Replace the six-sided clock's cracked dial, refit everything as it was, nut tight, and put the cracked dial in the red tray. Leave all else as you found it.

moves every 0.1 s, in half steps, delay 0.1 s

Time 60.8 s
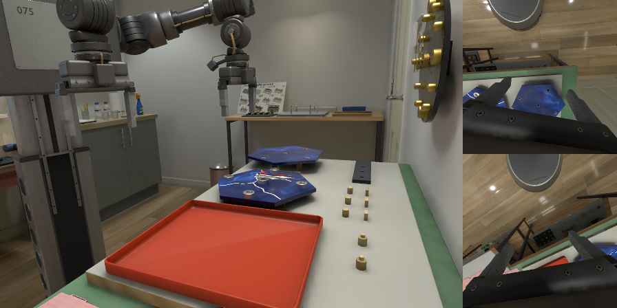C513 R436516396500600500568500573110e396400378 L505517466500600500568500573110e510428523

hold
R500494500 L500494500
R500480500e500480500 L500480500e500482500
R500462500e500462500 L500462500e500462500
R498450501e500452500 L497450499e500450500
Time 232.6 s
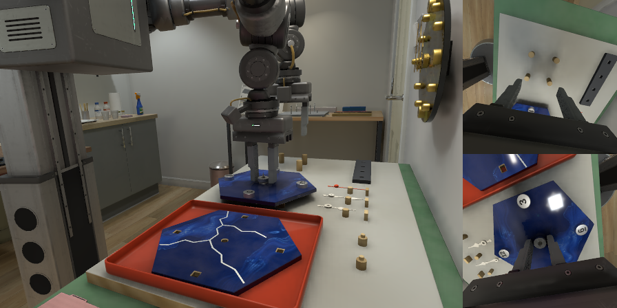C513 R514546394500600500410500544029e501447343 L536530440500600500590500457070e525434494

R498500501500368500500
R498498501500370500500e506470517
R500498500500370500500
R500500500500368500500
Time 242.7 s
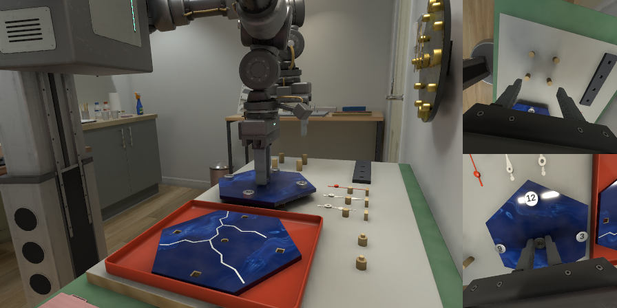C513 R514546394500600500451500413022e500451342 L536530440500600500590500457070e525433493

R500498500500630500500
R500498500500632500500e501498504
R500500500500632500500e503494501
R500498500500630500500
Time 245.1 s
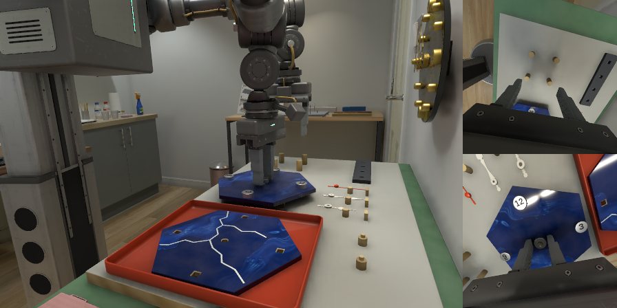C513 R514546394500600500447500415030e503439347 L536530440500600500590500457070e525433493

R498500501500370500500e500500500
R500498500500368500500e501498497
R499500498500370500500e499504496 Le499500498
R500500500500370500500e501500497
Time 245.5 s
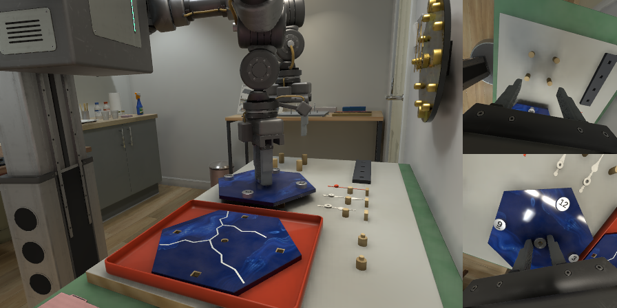C513 R514546394500600500534500406030e503438348 L536530440500600500590500457070e525434493

R500500500500370500500e501502497
R500498500500370500500e501500497
R500500500500370500500
R500500500500370500500e500502500
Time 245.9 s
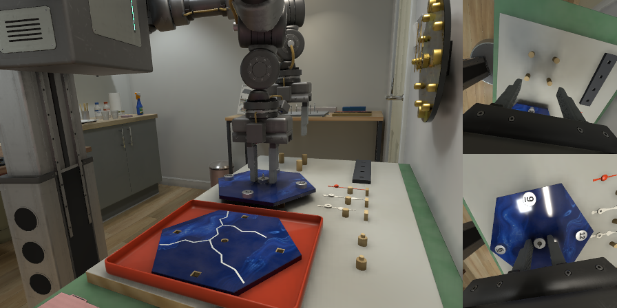C513 R514546394500600500595500467030e503438348 L536530440500600500590500457070e525433493

R500498500500370500500
R500500500500368500500e501504496
R500500500500370500500
R497502499500376500470
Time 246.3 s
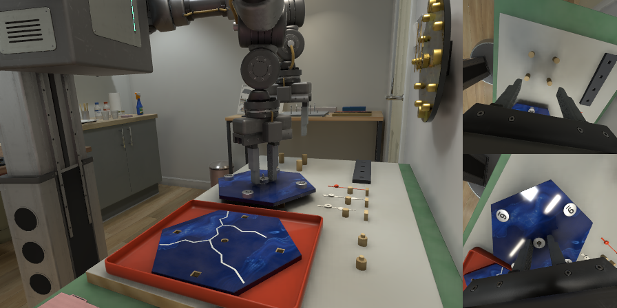C513 R514546394500600500584500554030e503437348 L536530440500600500590500457070e525433493

R500498500499420498500
R500498500500466500500
hold
hold
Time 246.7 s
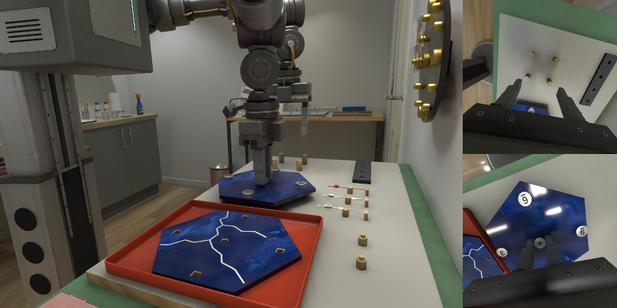C513 R514546394500600500550500586022e503436350 L536530440500600500590500457070e525433493

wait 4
R500496500
hold
hold
hold
R500498500499550498500
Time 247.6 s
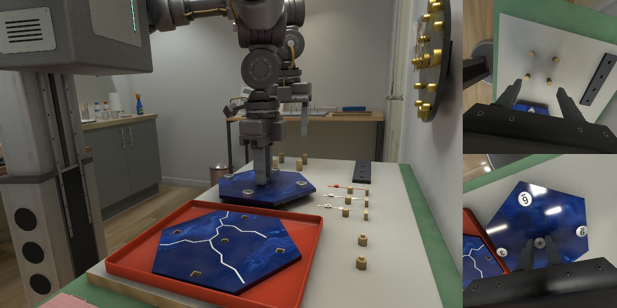C513 R514546394500600500551500586022e503435349 L536530440500600500590500457070e525433493

R500498500499600498500
R500498500500628500500
R500498500500624500500
R500498500500596500500
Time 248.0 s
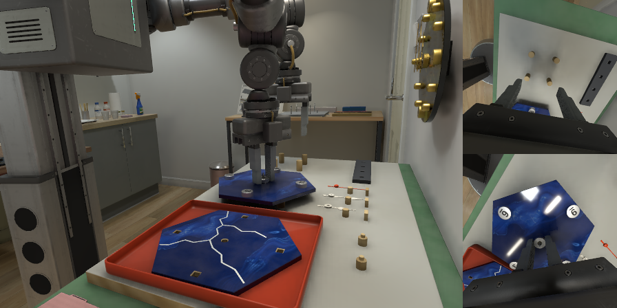C513 R514546394500600500592500538022e503439347 L536530440500600500590500457070e525433493

R500498500500566500500
R501498502500548500500
R500498500499544498500
R500498500499544498500
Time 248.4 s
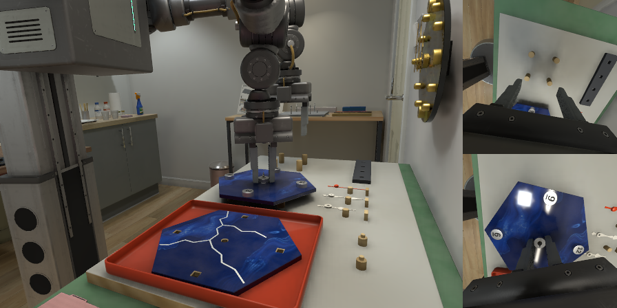C513 R514546394499600500600501492022e502443345 L536530440500600500590500457070e525433493

R500498500502548499500
R500498500502576499500
R500498500500606500500
R501500502500626500500e497522497
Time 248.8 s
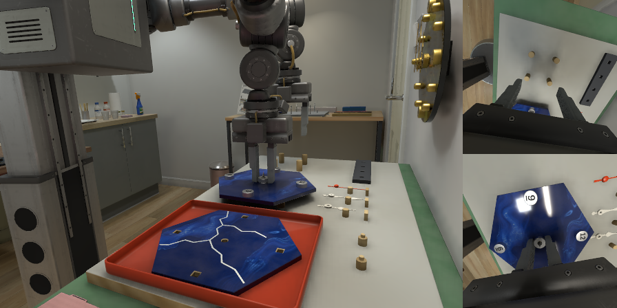C513 R514546394500600500587500450022e502445344 L536530440500600500590500457070e525433493

R501500502500624500500
R500500500499598498500
R502498499499566498500
R502498499500548500500
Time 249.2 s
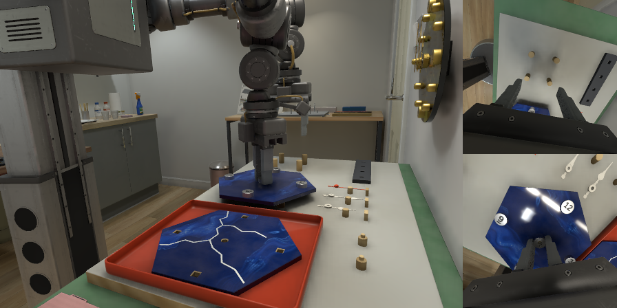C513 R514546394500600500530500404022e501449342 L536530440500600500590500457070e525433493

R502498499500544500500
R502498499499542498500
R502498499499548498500
R502498499499576498500e502492499
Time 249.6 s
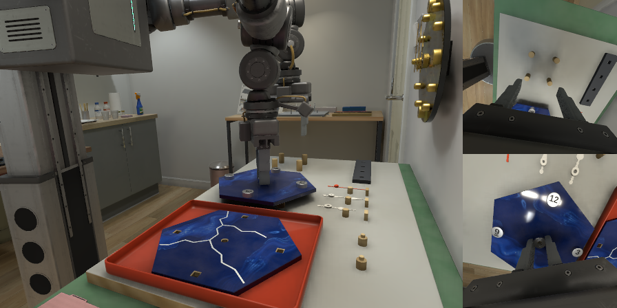C513 R514546394500600500499500400022e500451342 L535530440500600500590500457070e525433493

R502498499500608500500e503492501
R502498499500624500500
R502498499499630498500e501498502
R502498499499632498500
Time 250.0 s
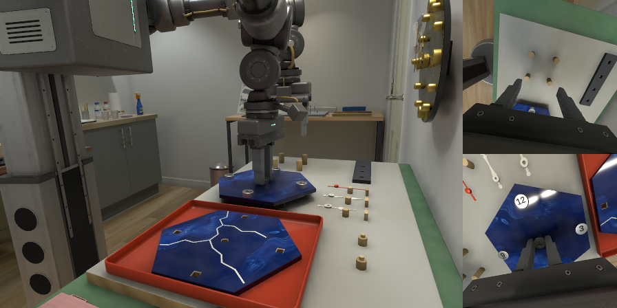C513 R514546394499600500433500426022e500452341 L536530440500600500590500457070e525433493

R502498499499624498500e503484501
R502498499500598500500
R502498499500568500500
R502498499500548500500e500500500
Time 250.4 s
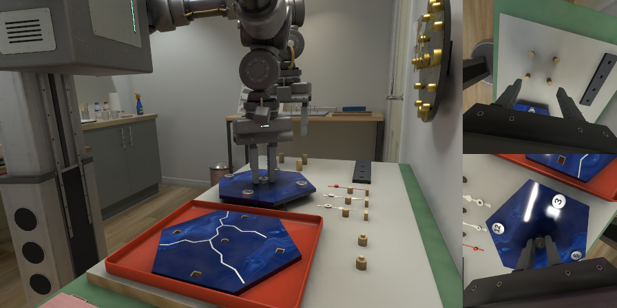C513 R514546394500600500400500493022e500451342 L535530440500600500590500457070e525433493

R500498500499542498500
R500498500499542498500
R500498500500548500500e500500500
R502498499500576500500e502488499
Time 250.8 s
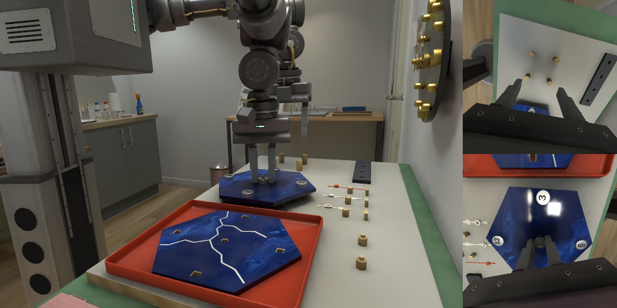C513 R514546394500600500403500523022e500452341 L536530440500600500590500457070e525433493

R500498500500606500500
R500498500500626500500e501498504
R500498500500622500500e501496502
R500498500500582500500
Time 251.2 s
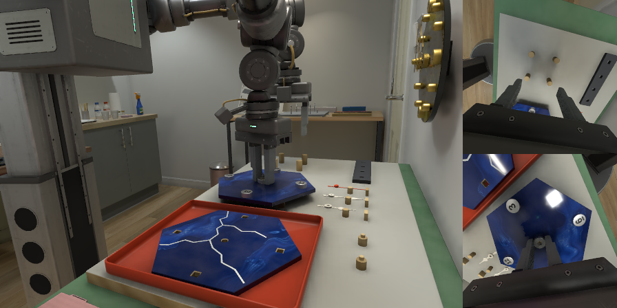C513 R514546394500600500443500582022e500452341 L536530440500600500590500457070e525434493

R500498500500534500500
hold
hold
hold
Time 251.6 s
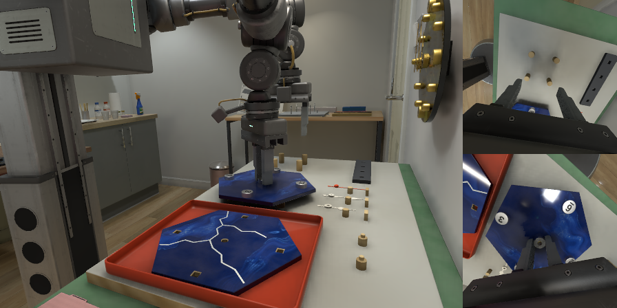C513 R514546394500600500465500594022e500451342 L536530440500600500590500457070e525433493

R500496500499500498510
R500496500499500498508
hold
R500498500500500500500
R498500501500474500500
